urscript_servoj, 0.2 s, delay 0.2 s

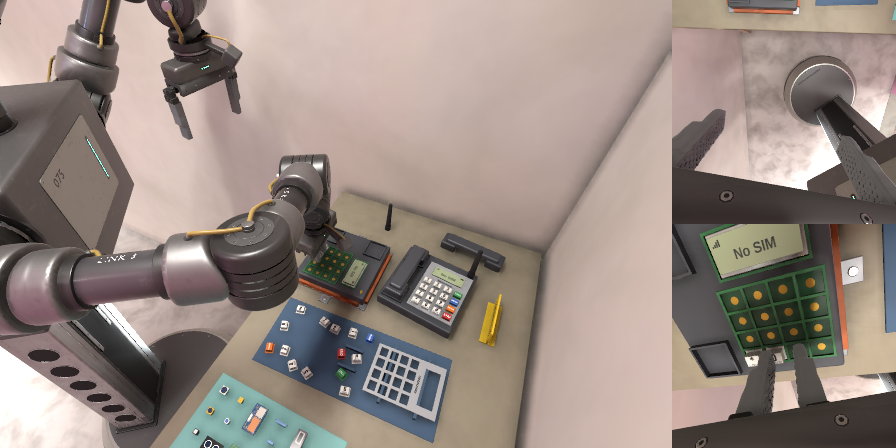R joints 94 11 -101 87 -69 4 25, 556 -37 70, 5 19 -98, -62 -76 -17, 19. L joints 148 12 -104 112 -65 52 145, 375 71 394, 0 0 -100, -76 -65 0, 110. Torso joints 744. Base. Camera 495 -614 754, 12 69 -71, 98 -19 -1
servoj([1.6385, 0.1915, -1.7656, 1.5123, -1.1979, 0.0760, 0.4441]) # right
rq_move(210) # right
servoj([2.5879, 0.2173, -1.8110, 1.9482, -1.1406, 0.9149, 2.5251]) # left
rq_move(0) # left
set_torso([0.744])
set_base([0.000, 0.000, 0.0000])

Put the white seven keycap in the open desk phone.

servoj([1.7207, 0.3551, -1.9231, 1.6497, -1.2235, 0.1111, 0.5591]) # right
servoj([2.5885, 0.2197, -1.8121, 1.9483, -1.1414, 0.9156, 2.5224]) # left
set_base([0.000, 0.000, 0.0001])
